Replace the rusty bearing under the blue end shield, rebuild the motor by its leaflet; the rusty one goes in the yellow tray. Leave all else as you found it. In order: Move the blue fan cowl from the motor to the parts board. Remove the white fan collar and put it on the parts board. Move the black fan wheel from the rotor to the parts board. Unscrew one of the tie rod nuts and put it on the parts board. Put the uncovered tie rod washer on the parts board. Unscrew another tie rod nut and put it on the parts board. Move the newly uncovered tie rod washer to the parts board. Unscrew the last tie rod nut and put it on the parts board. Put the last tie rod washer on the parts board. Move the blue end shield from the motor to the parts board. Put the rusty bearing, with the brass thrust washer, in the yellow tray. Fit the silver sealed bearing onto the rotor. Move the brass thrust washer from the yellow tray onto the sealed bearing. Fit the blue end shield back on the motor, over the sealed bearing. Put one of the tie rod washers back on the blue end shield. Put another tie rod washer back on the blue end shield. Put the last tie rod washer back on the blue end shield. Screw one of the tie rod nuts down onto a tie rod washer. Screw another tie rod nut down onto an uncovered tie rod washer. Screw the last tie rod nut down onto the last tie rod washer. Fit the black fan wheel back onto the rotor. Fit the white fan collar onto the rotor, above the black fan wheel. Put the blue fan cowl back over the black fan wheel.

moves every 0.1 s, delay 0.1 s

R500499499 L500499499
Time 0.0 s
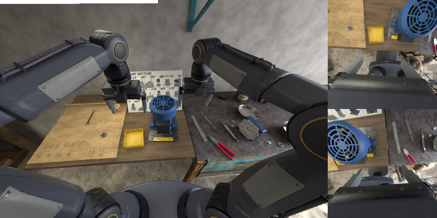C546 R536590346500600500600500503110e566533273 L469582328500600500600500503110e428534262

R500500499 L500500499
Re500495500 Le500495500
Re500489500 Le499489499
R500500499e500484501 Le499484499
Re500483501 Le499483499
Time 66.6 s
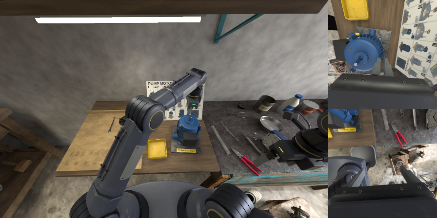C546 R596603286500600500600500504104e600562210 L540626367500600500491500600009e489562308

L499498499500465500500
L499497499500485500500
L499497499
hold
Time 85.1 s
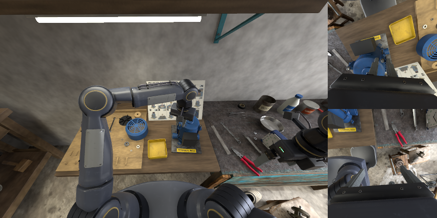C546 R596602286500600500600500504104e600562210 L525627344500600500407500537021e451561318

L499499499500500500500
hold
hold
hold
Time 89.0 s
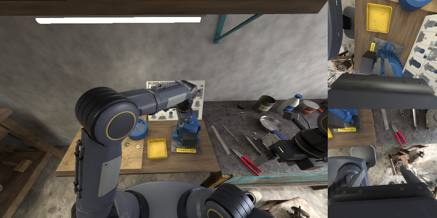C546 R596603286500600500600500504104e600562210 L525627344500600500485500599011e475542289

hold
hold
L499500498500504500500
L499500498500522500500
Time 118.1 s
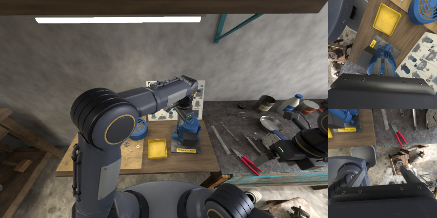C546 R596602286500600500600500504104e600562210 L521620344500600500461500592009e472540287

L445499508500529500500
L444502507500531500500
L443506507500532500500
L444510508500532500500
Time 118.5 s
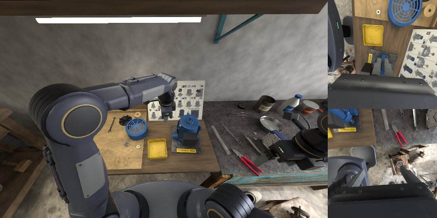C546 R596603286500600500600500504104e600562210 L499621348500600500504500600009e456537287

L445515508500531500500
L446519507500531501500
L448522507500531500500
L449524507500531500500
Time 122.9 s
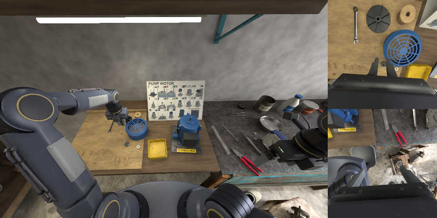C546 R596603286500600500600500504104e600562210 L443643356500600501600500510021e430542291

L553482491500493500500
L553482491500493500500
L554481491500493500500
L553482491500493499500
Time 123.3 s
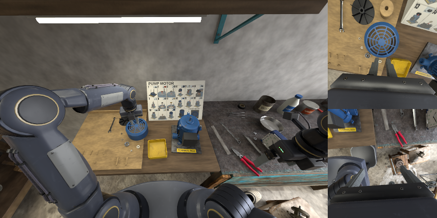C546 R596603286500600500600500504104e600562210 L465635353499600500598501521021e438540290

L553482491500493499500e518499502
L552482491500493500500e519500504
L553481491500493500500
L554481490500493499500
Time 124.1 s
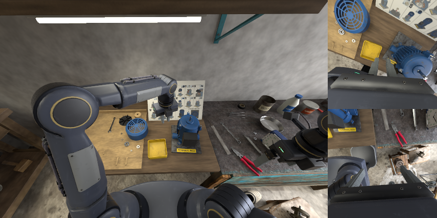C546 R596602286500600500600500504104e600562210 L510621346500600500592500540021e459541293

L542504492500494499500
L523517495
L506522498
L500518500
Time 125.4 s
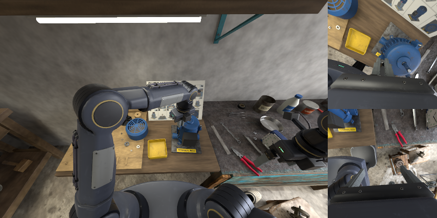C546 R596603286500600500600500504104e600562210 L525627344500600500589500546010e468544296

L500502500500500500500
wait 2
L500498500
L499494500
L499487500
L498483499
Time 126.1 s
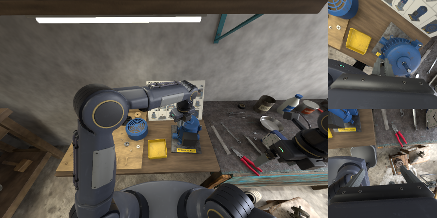C546 R596603286500600500600500504104e600562210 L525626344500600500589500547010e468543296

L487483498500502500500
L473487497500503500500
L458495497500504500500
L450505496500506500500
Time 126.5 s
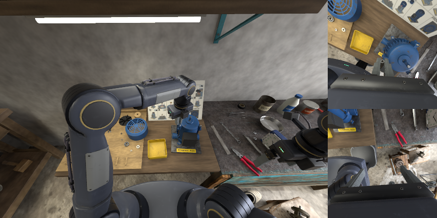C546 R596603286500600500600500504104e600562210 L518620343500600500590500544010e460540292

L447515496500507500500
L450522496500506500500
L452527496500506500500
L451528496500506500500
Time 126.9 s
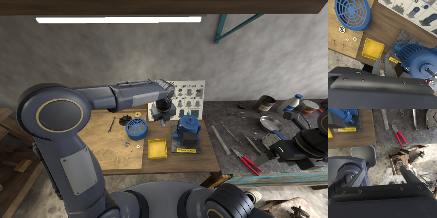C546 R596602286500600500600500504104e600562210 L500626342500600500593500537010e450538289

L451528496500507500500
L452528496500506500500
L452528496500506500500
L452527497500506501500
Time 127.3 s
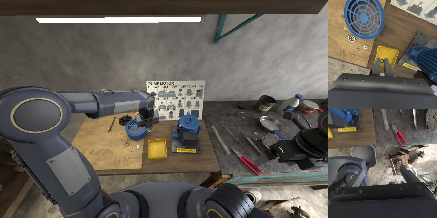C546 R596602286500600500600500504104e600562210 L478640340501600500596499527010e439538287

L452528497500506501500
L452528496500507500500
L452528496500507500500
L452528496500506500500
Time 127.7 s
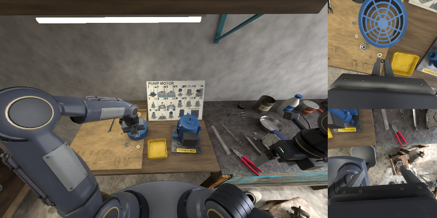C546 R596602286500600500600500504104e600562210 L458651339501600500598500517010e432540288

L452529496500506500500
L452528496501506500500
L454527496501506501500
L460524497500505501500
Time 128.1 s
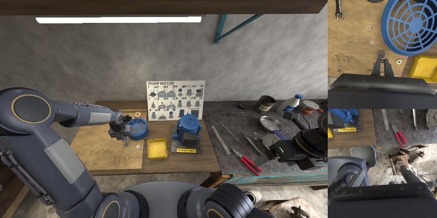C546 R596602286500600500600500504104e600562210 L441662338501600500600499510010e426543290

L471522498500504500500
L483520498
L493515499
L498510500
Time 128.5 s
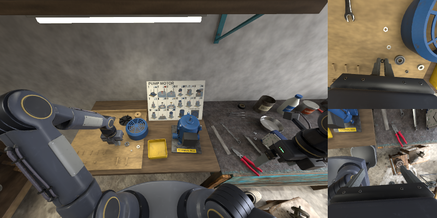C546 R596602286500600500600500504104e601562210 L428673337501600500600499504010e421548296

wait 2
L500501499
hold
L500501499500501500511
hold
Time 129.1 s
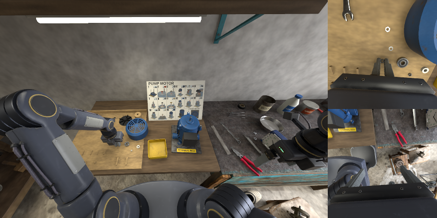C546 R596602286500600500600500504104e600562210 L428674337500600500600500504010e421549297

L500501499500500500500
hold
hold
hold
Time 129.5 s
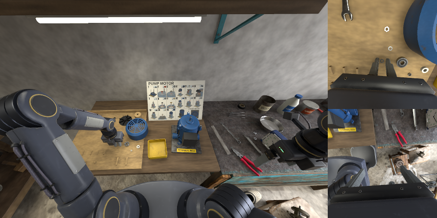C546 R596603286500600500600500504104e600562210 L428674337500600500600500503021e421549297

L500495499500501500500
L502485499500503500500
L513476500500512500500
L531473501500527500500
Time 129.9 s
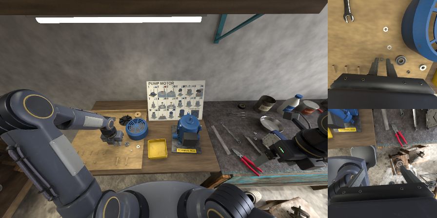C546 R596602286500600500600500504104e601562210 L430669337500600500600500496021e422546293

L544472501500538500500
L549472501500543500500
L548472501500543500500
L548472502500543500500
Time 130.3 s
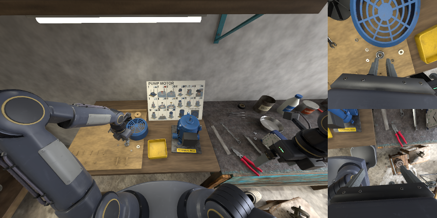C546 R596602286500600500600500504104e600562210 L449658338500600500581500442021e425543289

L548472502500543500500
L549472501499543499500
L549472501499543499500
L549472501500543500500e507504511
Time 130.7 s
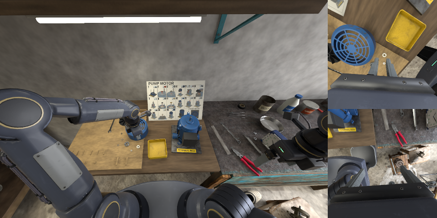C546 R596602286500600500600500504104e600562210 L469646339500600500533500405021e428542290

L549472502500543500500e509505513
L549472502500544499500e512505515
L549472501500544499500e515505517
L549472501500544500500
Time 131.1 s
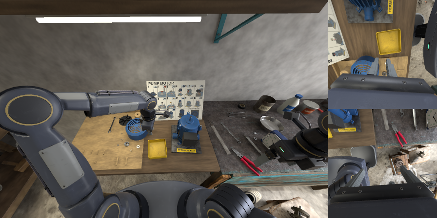C546 R596602286500600500600500504104e600562210 L490634340500600500471500404021e433544296

L548473501500543500500
L547473501500542499500
L548474501500543499500
L549475502500543500500
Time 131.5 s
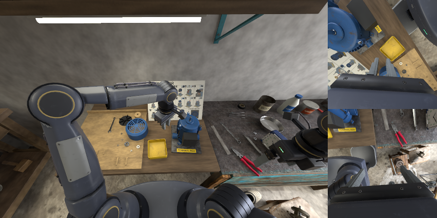C546 R596603286500600500600500504104e600562210 L510623341500600500421500439021e442548304

L552479501500544500500
L553484502501545499500
L553490502501544499500
L554494501500544500500
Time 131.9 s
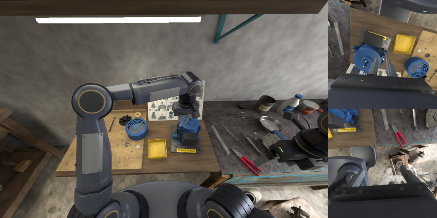C546 R596603286500600500600500504104e600562210 L532616342500600500400500499021e460555313

L552501500500541500500
L549509501500538499500
L535517501501528499500
L515523500501514499500
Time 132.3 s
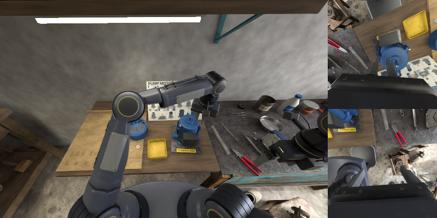C546 R596603286500600500600500504104e600562210 L551619342499600499413500549021e478565316

L502523499
L498517499
L499509499500499500479
L499503499
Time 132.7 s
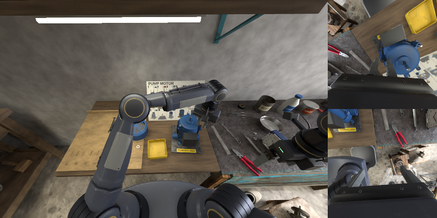C546 R596603286500600500600500504104e600562210 L553627342500600500415500552021e478567318

L499500499
hold
hold
hold
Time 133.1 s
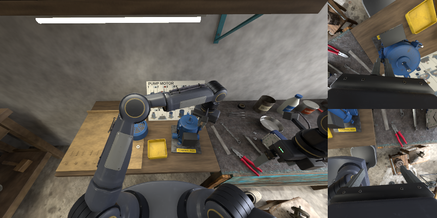C546 R596603286500600500600500504104e600562210 L553627343500600500414500552010e478568318

hold
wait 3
L500499499500478500500
L500499499500455500500e502496496
L499499498500445500500
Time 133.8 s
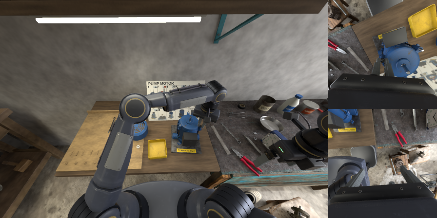C546 R596603286500600500600500504104e600562210 L553627343499600500403499523010e479567317

L500499498500445500500
L500499498501444500500
L500499498501442500500
L501499498500444499500
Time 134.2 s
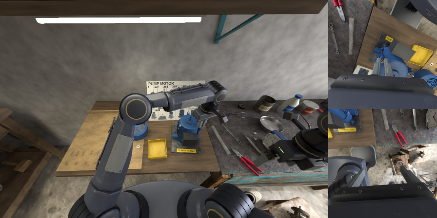C546 R596603286500600500600500504104e600562210 L552627343499600500415499447009e480563314

L501499498500443499500
L501499498500443499500e504495493
L501499499500444500500
L501499499500444500500
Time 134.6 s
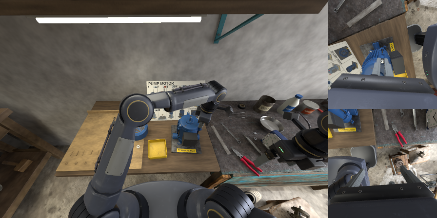C546 R596602286500600500600500504104e600562210 L552627343499600499479499402009e482560310

L501499499501443499500
L501499499501444499500
L501499500501444499500
L501499500500443500500
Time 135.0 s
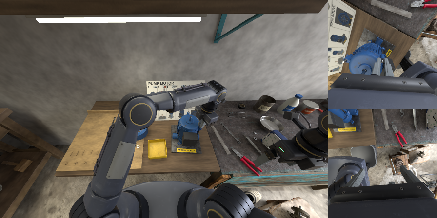C546 R596602286500600500600500504104e600562210 L552627342499600500556500417009e484557306

L501499500500443499500
L501499500501444499500
L501499501501444500500e505496492
L501499501501443500500
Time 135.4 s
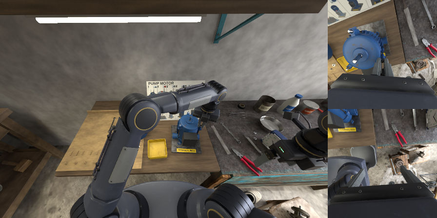C546 R596602286500600500600500504104e600562210 L552627342499600499599500483009e487556303

L500499501501443500500
L500499501501444499500
L500499501501444499500
L500499501501444500500
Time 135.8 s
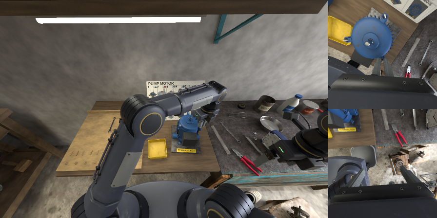C546 R596603286500600500600500504104e600562210 L553627342500600499581501559009e489554299

L499499501501443500500
L499499500501444500500
L499499500501447500500
L499499500501465500500
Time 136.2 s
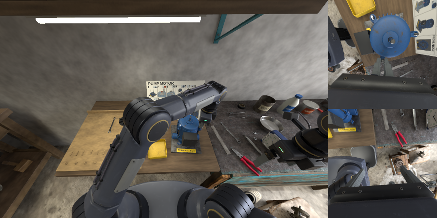C546 R596603286500600500600500504104e600562210 L553627342500600500514500599009e493553294

hold
hold
L499499500500500500500
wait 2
L499499500500500500510
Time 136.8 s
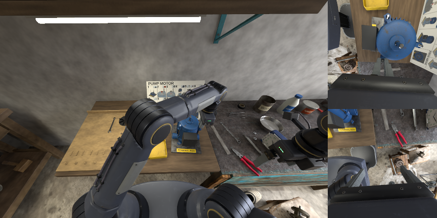C546 R596603286500600500600500504104e600562210 L553627343500600500502500600009e494553293

L499499500500500500507
hold
hold
L499500499500504500500
L499500498500522500500
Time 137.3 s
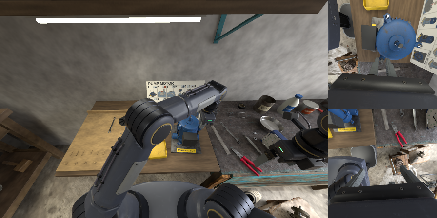C546 R596603286500600500600500504104e600562210 L553627343500600500502500600016e494553293

L499499499500542499500
L499499499500552499500
L498499499500554500500
L499499499500554500500
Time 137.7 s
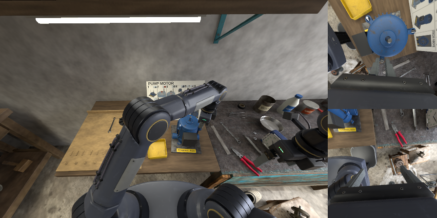C546 R596603286500600500600500504104e600562210 L553627343500600500549500587016e491553296

L499499499500554500500
L499499499500555500500e491505513
L499500499500554500500
L499500500500554499500
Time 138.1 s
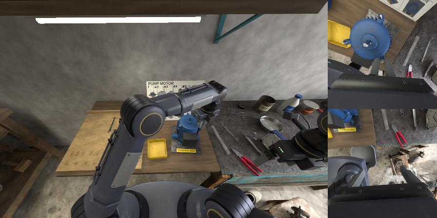C546 R596603286500600500600500504104e600562210 L553627343500600500598500517016e487555302

L499499499500554499500
L499499499500554500500
L499499498500555500500
L499500499500554500500
